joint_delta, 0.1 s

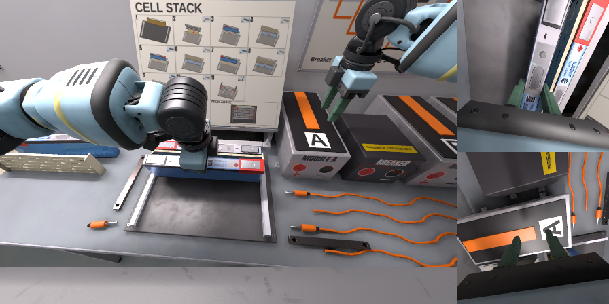R joints 130 43 -95 84 -80 96 -45, 566 -282 187, 1 0 -100, -100 7 -1, 50. L joints 119 27 -91 117 82 -89 -3, 441 67 107, 20 -1 -98, 98 -6 20, 32. Torso joints 420. Base. Head 0 50. Camera 185 0 462, 64 0 -77, 0 -100 0

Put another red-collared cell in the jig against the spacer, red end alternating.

R500502500503500500502500 L492500496499487504500468
